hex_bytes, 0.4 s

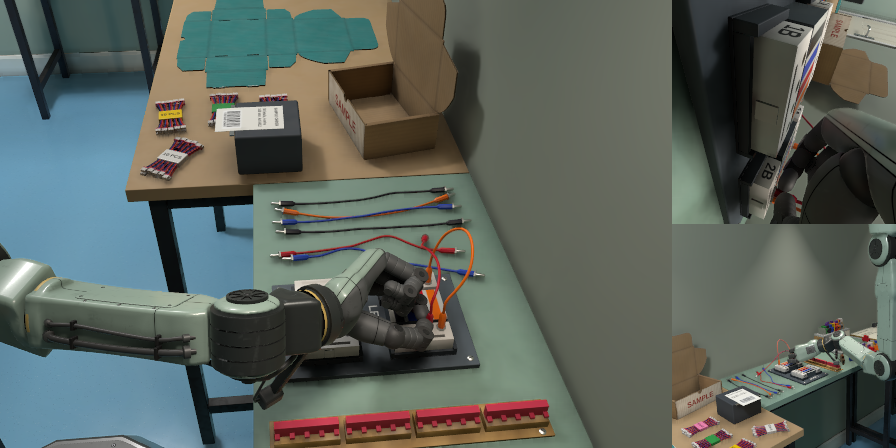R 121 587 530, 91 41 -1, 1 2 100, 0, tips 21 44 129, 25 66 132, 8 54 76, -14 52 68. Base. Camera 633, 0 64 77, 100 -1 0

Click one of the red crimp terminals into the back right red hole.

75E83863A8739A18C8EF38097908047F287A7F88007F384E8007E3836800800800
